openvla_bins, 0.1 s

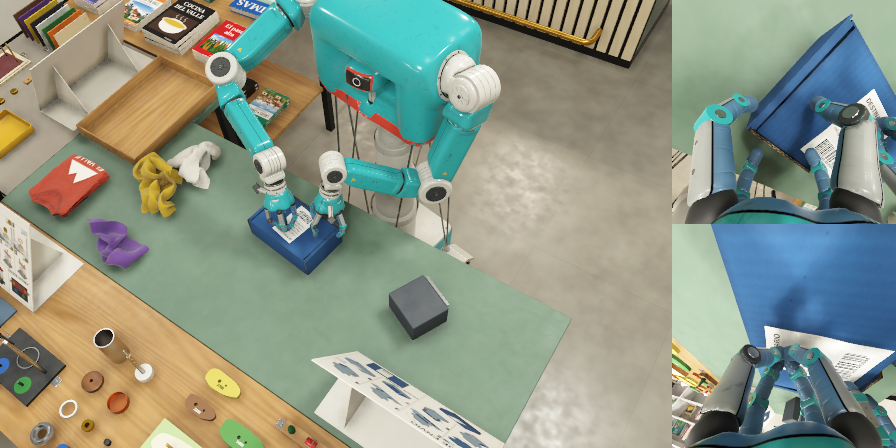R -146 10 1733, 15 83 54, 99 -15 -4, 0, tips 0 -6 121, 4 0 122, 0 6 121, -5 0 122. L -26 4 1727, -8 70 71, -67 49 -56, 77, tips 0 45 123, 45 0 124, 0 -46 123, -46 0 123. Base. Camera 1501, -8 -56 -82

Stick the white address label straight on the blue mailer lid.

128 128 128 129 127 128 0 128 128 128 128 128 128 128 128 128 128 128 128 129 126 118 128 127 128 157 128 128 128 128 128 128 128 128 128 128 128 128 128 128 128
